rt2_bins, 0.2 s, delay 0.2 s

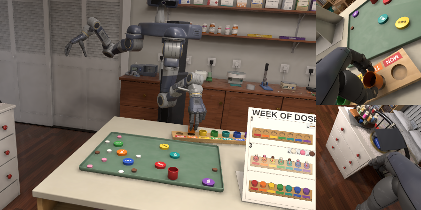R 420 -370 1101, 0 0 -100, 97 -26 0, 96, tips 15 -12 123, 21 106 124, 4 106 125, -13 107 122, -28 104 102. L 166 512 861, 0 0 -100, -52 -86 0, 28, tips 15 -24 124, 25 -67 126, 6 -67 125, -10 -43 56, -22 -42 51. Base. Camera 1013 1368 1290, -57 -77 -27, -81 58 7

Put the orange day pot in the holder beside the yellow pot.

0 128 128 128 128 128 128 0 128 128 128 128 128 128 128 128 128 128 128 128 128 128 128 127 128 123 128 128 128 218 128 128 128 128 128 128 128 128 128 128 128 128 128 128 128 128 128 128
